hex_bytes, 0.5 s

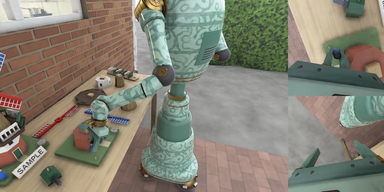R 368 515 1269, 0 100 -1, -74 0 -67, 110. L -237 585 521, -27 93 -25, -69 -1 72, 20. Base. Camera 1402, 0 51 86, 100 1 0

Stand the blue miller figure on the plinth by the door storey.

80080080080080080000082079E826800800800FFF800800800
